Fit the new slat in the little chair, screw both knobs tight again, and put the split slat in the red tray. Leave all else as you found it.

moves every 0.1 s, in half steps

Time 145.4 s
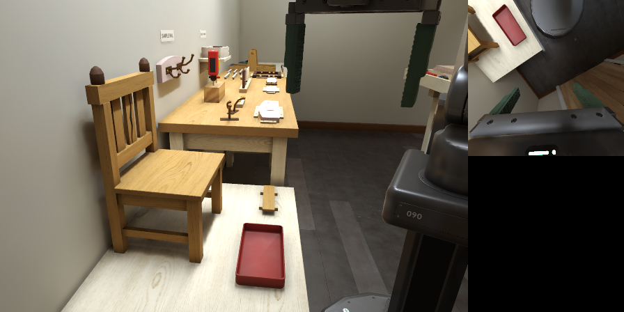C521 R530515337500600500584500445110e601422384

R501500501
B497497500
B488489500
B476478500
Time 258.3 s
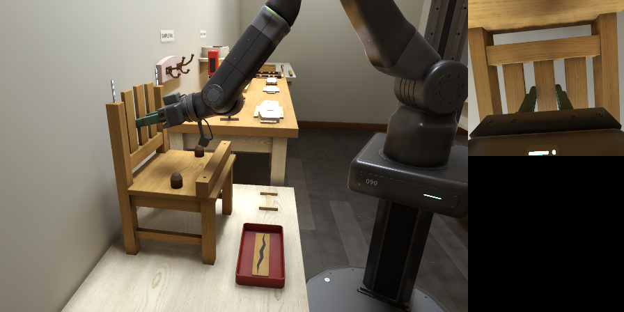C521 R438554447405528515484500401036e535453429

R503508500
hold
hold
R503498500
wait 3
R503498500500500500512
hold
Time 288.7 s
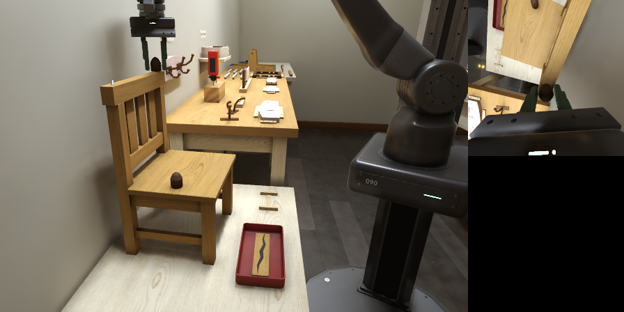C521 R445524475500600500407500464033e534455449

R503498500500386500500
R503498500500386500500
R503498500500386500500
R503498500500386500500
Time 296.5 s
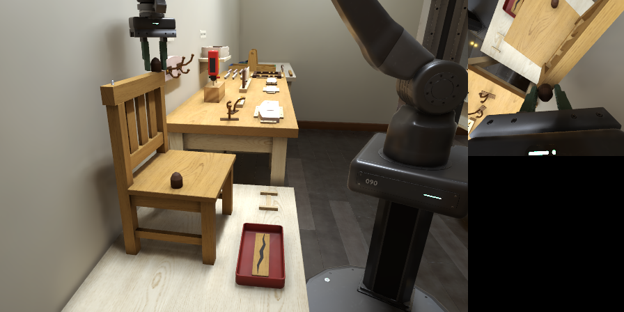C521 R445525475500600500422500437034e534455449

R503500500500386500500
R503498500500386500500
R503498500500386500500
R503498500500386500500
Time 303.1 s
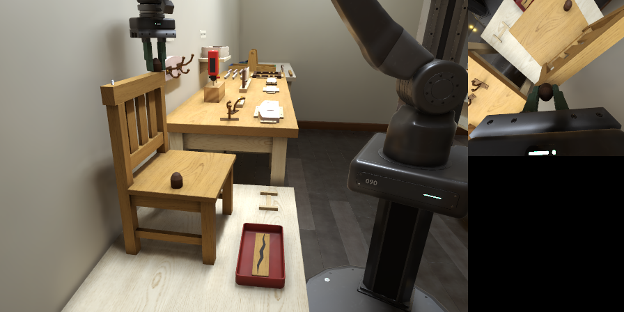C521 R445525476500600500422500438026e534455449

R503498497500616500500
R503498497500614500500
R503498497500606500510
R501498496500566500508
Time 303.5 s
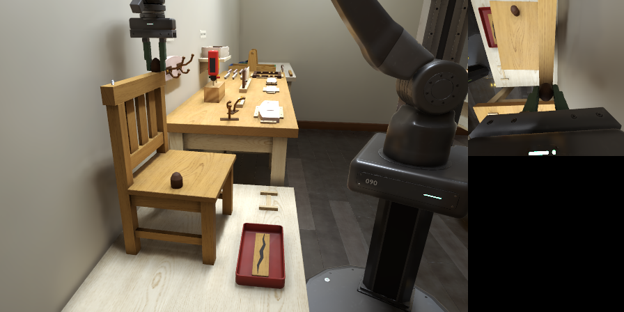C521 R445525476500600500401500515026e534455449

R501498496500516500500
R501498496500460500500
R503498497500416500500
R503498500500394500500
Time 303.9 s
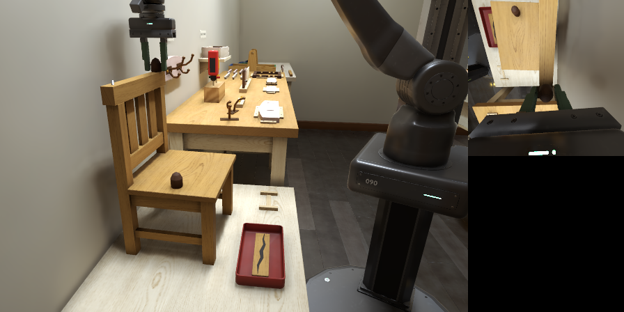C521 R445525475500600500400500495034e534455449

R501498501500390500500
R501500501500390500500
R503500500500392500500
R503498500500392500500
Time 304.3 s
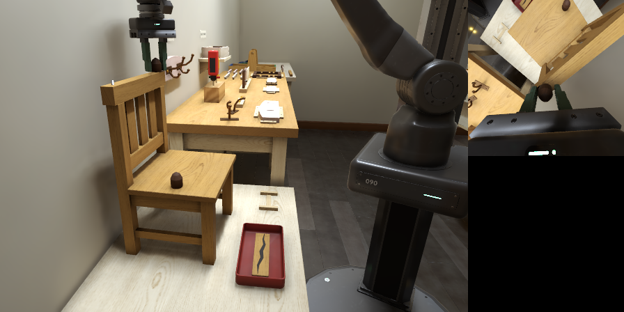C521 R445525475500600500434500425034e534455449

R503498500500390500500
R503498500500390500500
R503498500500390500500
R503498500500390500500
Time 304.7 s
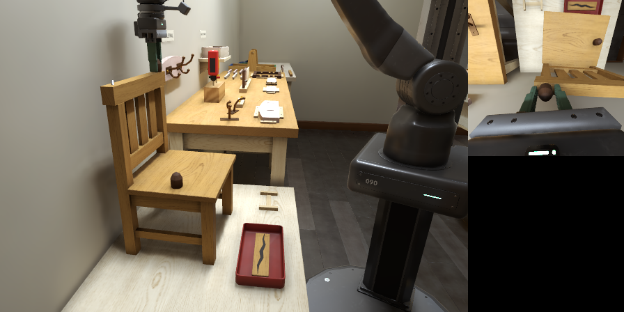C521 R445525475500600500508500400034e534455449

R503498500500390500500
R503498500500392500500
R503498500500392500500
R503500500500390500500
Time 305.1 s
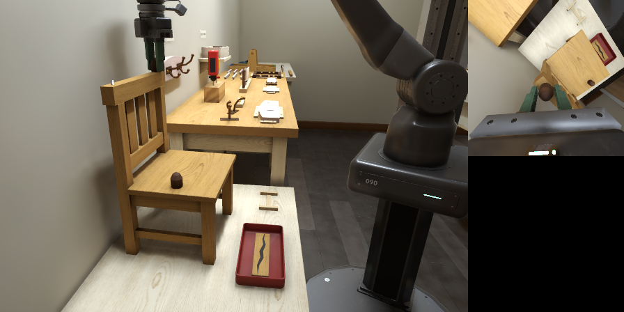C521 R445525475500600500577500436034e533455449

R503500500500398500485
R501498499500436500500
R501498499500484500500
R503498500500540500500
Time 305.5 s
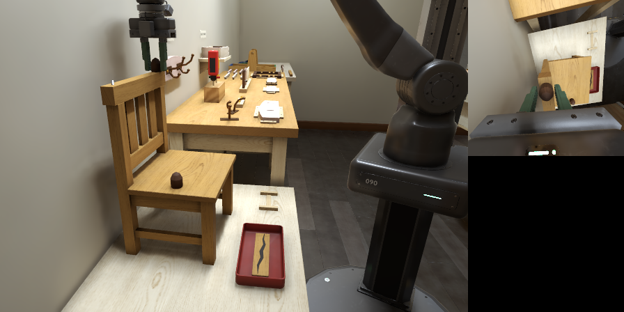C521 R445525475500600500598500478028e533455449

R503498500501584501500
R503498500500606500500
R503498500499610501500
R503498500500610500500
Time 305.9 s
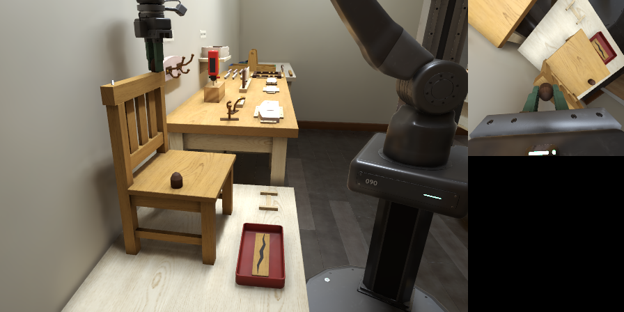C521 R445525475500600500561500421026e533455449

R503498500500610500490
R504498498500608500500
R504498498500608500500
R504498498500610500500
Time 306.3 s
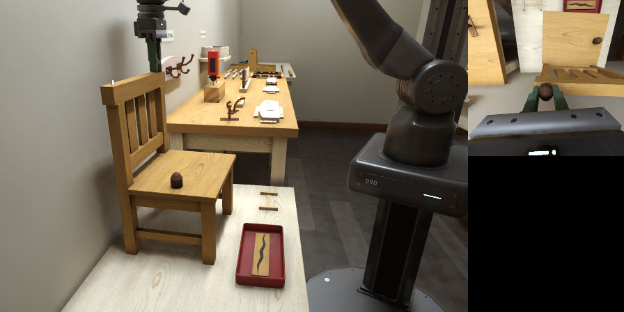C521 R445525476500600500486500401026e534455449

R504498498500610500500
R504498498500610500500
R504498498500610500500
R503498497500606500500
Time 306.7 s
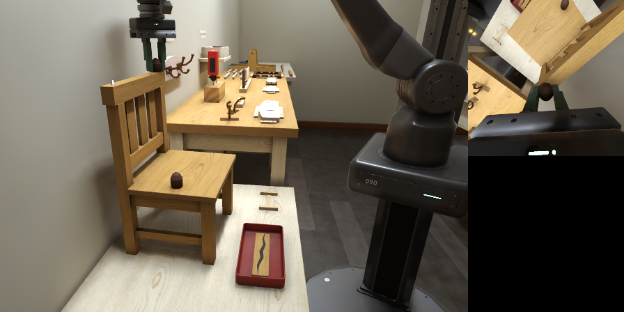C521 R445525476500600500419500441026e534455449

R503498497500600500500
R503498497500590500500
R503498497500580500500
R501498499500566500500
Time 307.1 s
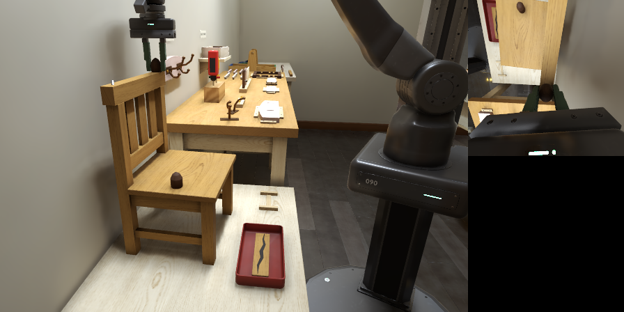C521 R445525475500600500400500502027e534455449

R503498500500552500500
R501498501500530500500
R503498500
hold
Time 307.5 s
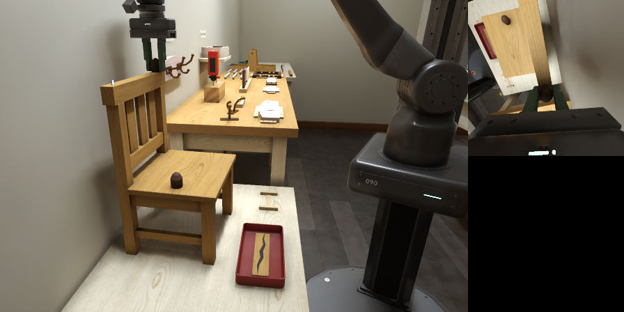C521 R445525475500600500403500526027e533455449

hold
R503498500500500500510
R503498500500500500507
hold
hold
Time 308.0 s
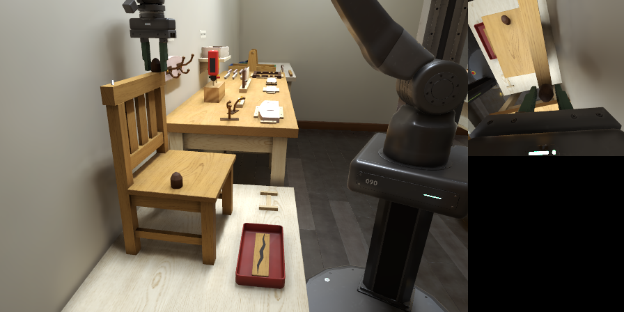C521 R445525475500600500403500526033e534455449

R503498500500476500500
R503498500500434500500
R503498500500404500500
R503498500500392500500
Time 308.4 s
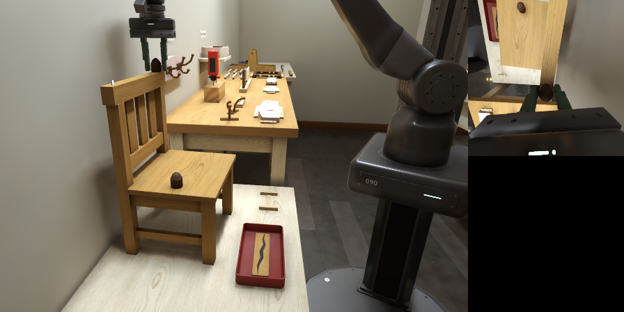C521 R445525475500600500401500486034e533455449

R503498500500390500500
R501498499500390500500
R501498499500392500500
R503498500500392500500
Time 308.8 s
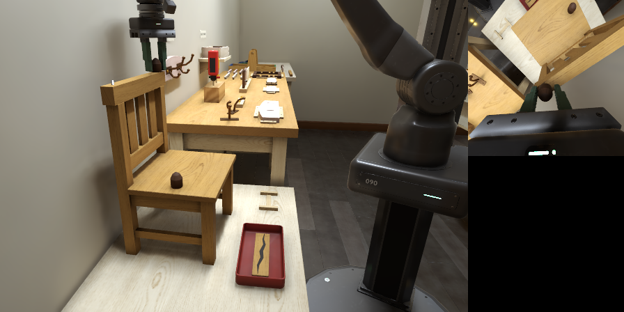C521 R445525475500600500441500419034e533455449

R503498500500416500485
R503498500500458500500
R503500500500512500500
R503500500499564501500
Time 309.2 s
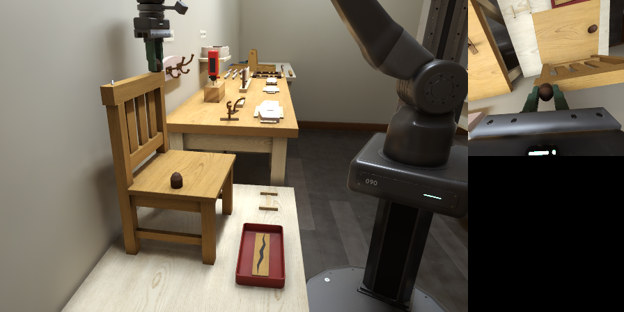C521 R445525476500600500475500403027e533455449

R503500500500598500500
R503498500500610500500
R501498499500608500500
R503498500500606500500
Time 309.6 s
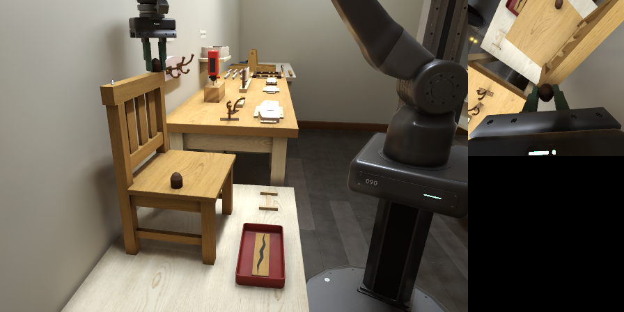C521 R445525475500600500419500441028e534455449

R503498500500598500500
R503498500500586500500
R503498500500572500500
R501498501501558501500
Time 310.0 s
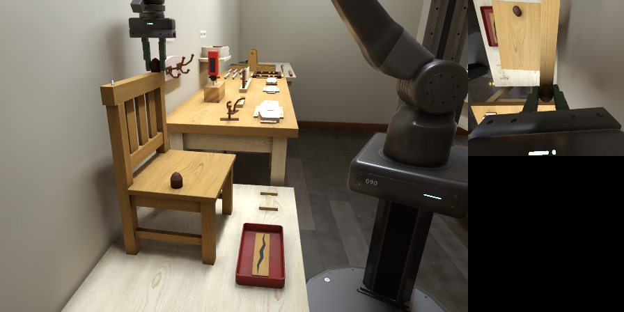C521 R445525475500600500400500508027e534455449

R503498503500540500500
R503498500500518500500
R503498500500506500500
hold
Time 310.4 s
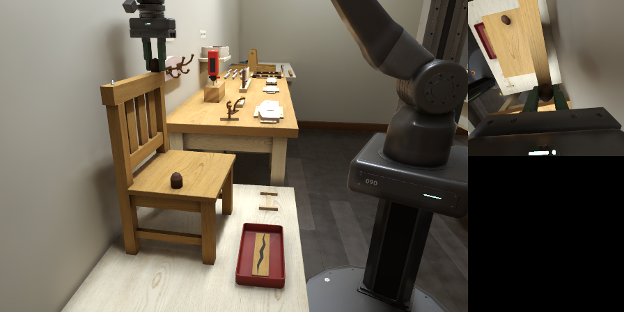C521 R445525475500600500403500526027e534455449

hold
R503498500500500500520
hold
hold
hold
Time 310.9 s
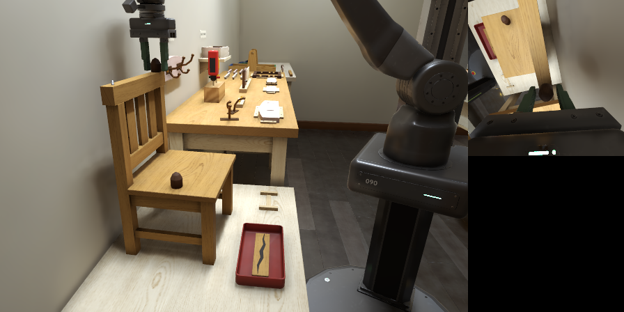C521 R445525475500600500403500526047e534455449

hold
hold
R503482500500492500497
R503450500500480500500
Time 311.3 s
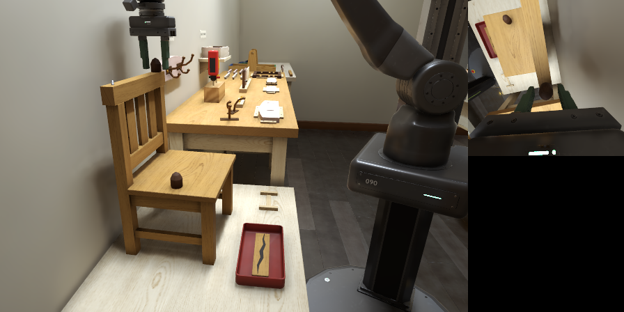C521 R445522475500600500402500522047e534455449

R507430493500470500500
R509432481500464500500
R516458461500462500500
R526492435500460500500
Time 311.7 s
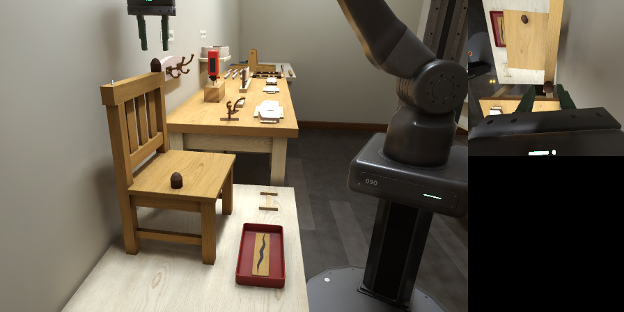C521 R446511471500600500400500500044e536452447

R532518419500460500500
R535526413500460500500
R532532416500462500500
R531538420500462500500
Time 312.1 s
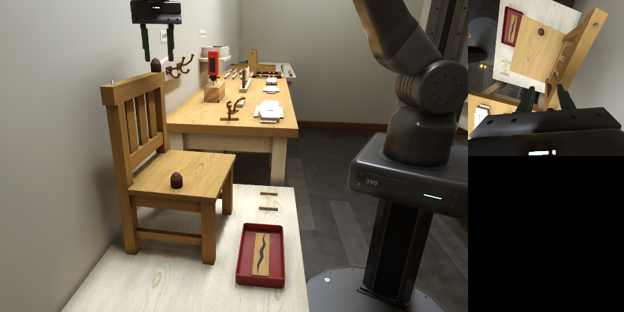C521 R454518452500600500405500467044e544444439

R530546427500460500500
R529552432500460500500
R526558438499462501500
R522562442499462501500
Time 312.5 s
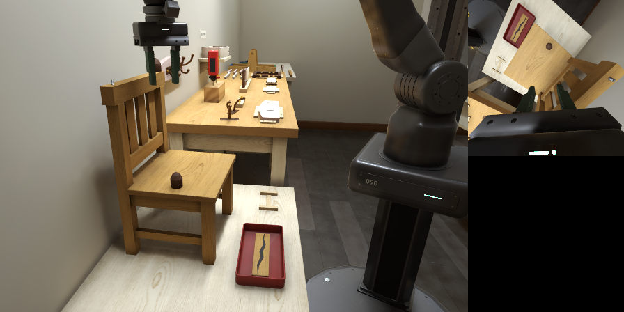C521 R459530437500600500419500442044e547442432

R523568448500462500500
R520574451500460500500
R520576454500460500500
R519580458500462500500
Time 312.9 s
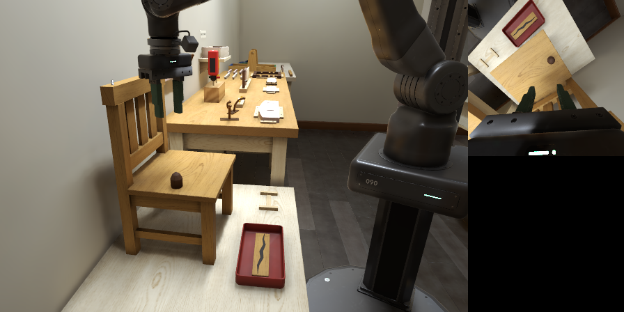C521 R463546427500600500439500421044e546444427

R518584459500462500500
R516584461500462500500
R515574465500466500500
R513558474499472501500
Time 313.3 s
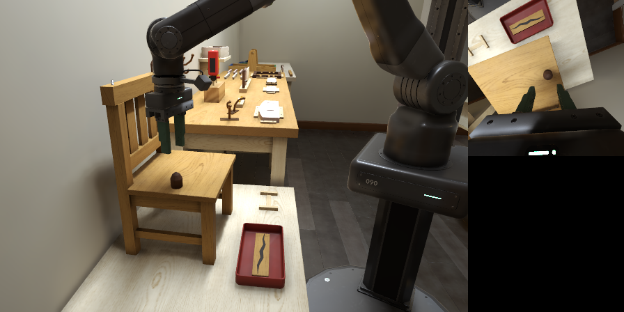C521 R465561420500600501460501408044e541449422

R509536484499482501500
hold
R504500498
hold
hold
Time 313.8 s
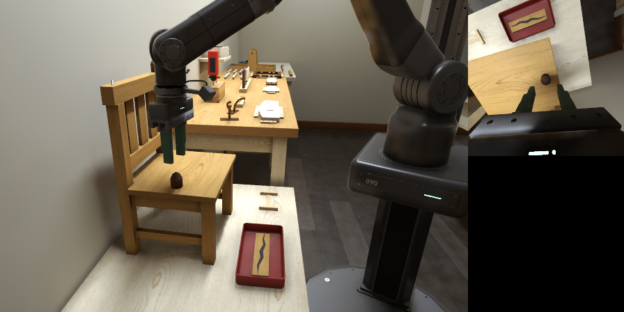C521 R466566418500600500467500406044e540450420

R501522501
R503546500
R503558500
R503552500
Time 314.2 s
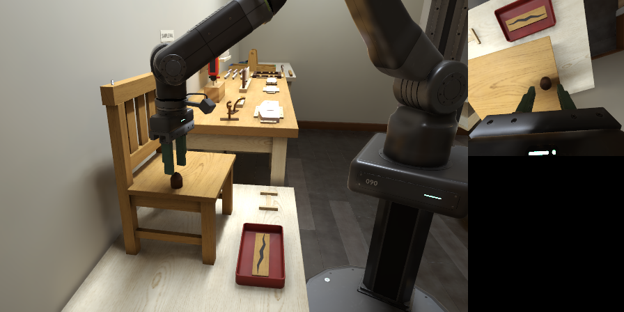C521 R466574418500600500467500406044e536454419

R503546500500500500500
R503540500
R503522500
R503506503
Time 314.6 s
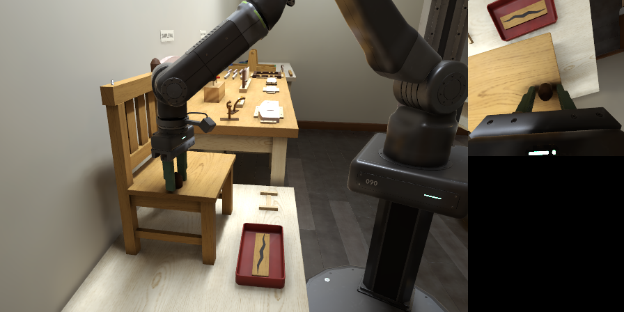C521 R466583417500600500467500406044e532459418

hold
R501498501500500500466
hold
R503500500
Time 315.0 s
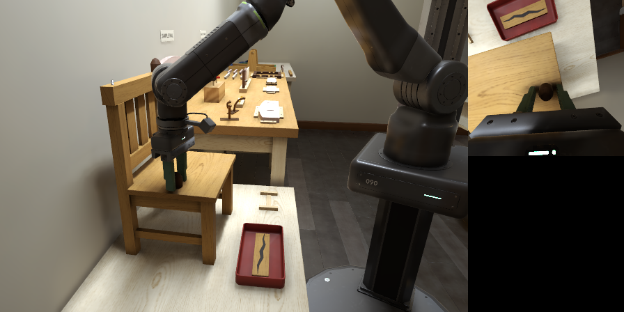C521 R466583418500600500467500406031e532459418

hold
hold
hold
R503480500500490500500
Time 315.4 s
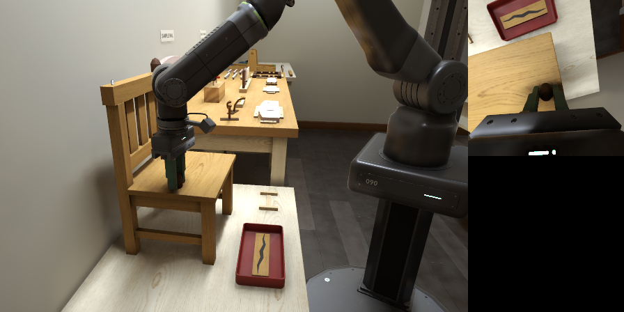C521 R466583418500600500468500405026e532459418

R503458500500478500500
R497438500500468500500
R494428500500462500500
R487418502500462500500
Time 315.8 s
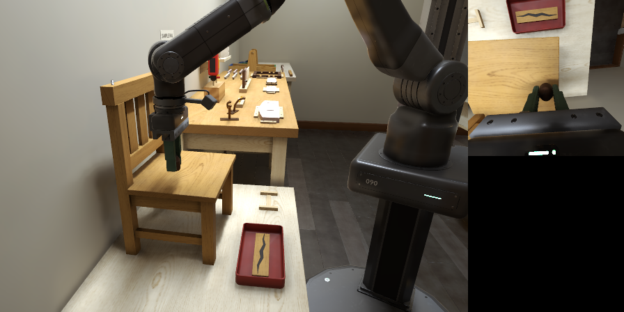C521 R465570418500600500492500400026e537454419

R482410502500462500500
R479408503500460500500
R477408501500460500500
R479410500500462500500
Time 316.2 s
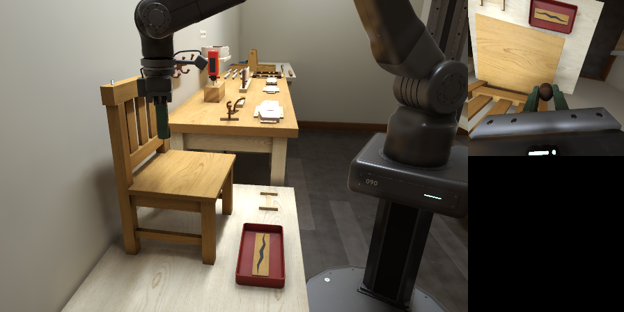C521 R460550418500600500520500402026e542448421

R477408501500462500500
R477410501500460500500
R475412501500460500500
R472416502500462500500
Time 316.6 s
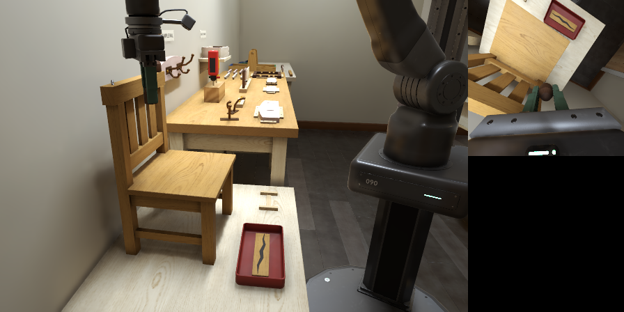C521 R454532418500600500548500412026e543446423

R469420502500462500500
R465428501500460500500
R458438502500460500500
R442462502500462500500
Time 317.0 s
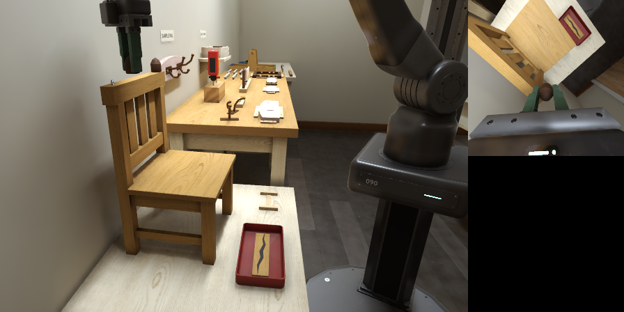C521 R447519418500600500568500427026e539450423

R434484502499466501500
R449512503500476500500
R473526503500488500500
R492522500500494503500
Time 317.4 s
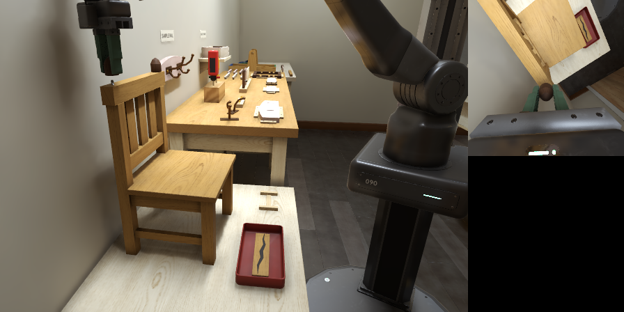C521 R436520419501600500581499441026e529462422

R497510500
R503502500
hold
hold
hold
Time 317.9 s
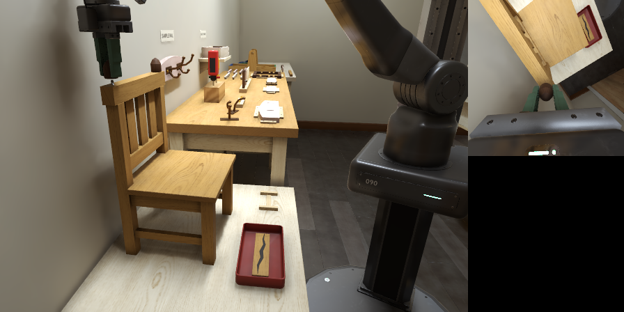C521 R436521419500600500581500442026e529462422

R504500501500486500500
R503502503500470500500
R503504503500462500500
R504504501500462500500
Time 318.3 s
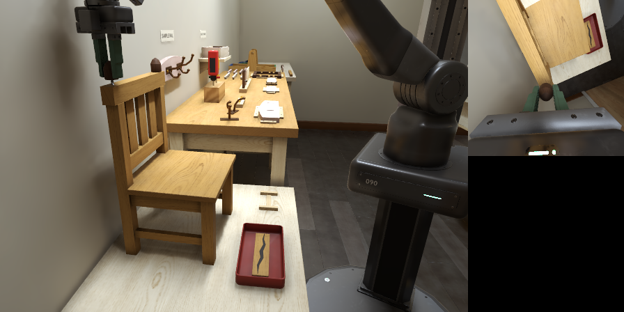C521 R436522419500600500590500457026e529462422

R504504501500462500500
R503504500500462500500
R503504500500462500500
R503504500500466500500
